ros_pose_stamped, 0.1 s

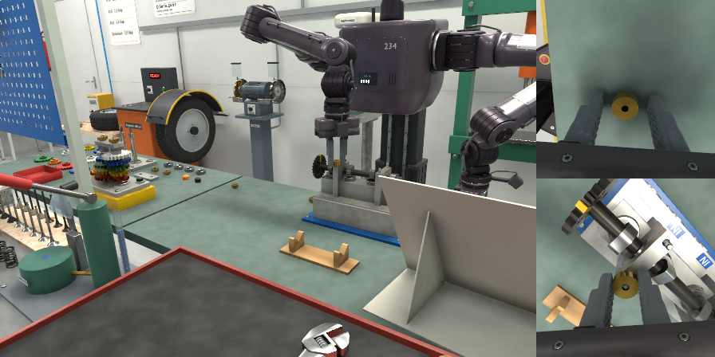R 385 -5 1044, 1 0 -100, -75 66 0, 23. L 273 323 875, 0 0 -100, 100 0 0, 42. Base. Camera 1321 496 1360, -74 -59 -32, -61 79 -5
right_pose: {position: {x: 0.3853, y: -0.0054, z: 1.0441}, orientation: {x: -0.414, y: 0.910, z: 0.000, w: 0.004}}
right_gripper: {position: 0.0228}
left_pose: {position: {x: 0.2732, y: 0.3227, z: 0.8750}, orientation: {x: 0.709, y: 0.705, z: 0.000, w: 0.002}}
left_gripper: {position: 0.0422}
base: {forward: 0.0000, left: 0.0000, turn_left: 0.000}

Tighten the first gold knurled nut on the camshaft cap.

right_pose: {position: {x: 0.3850, y: -0.0067, z: 1.0446}, orientation: {x: -0.190, y: 0.982, z: 0.003, w: 0.004}}
right_gripper: {position: 0.0000}
left_pose: {position: {x: 0.2732, y: 0.3224, z: 0.8752}, orientation: {x: 0.709, y: 0.706, z: 0.001, w: 0.002}}
left_gripper: {position: 0.0424}
base: {forward: 0.0001, left: 0.0001, turn_left: 0.000}
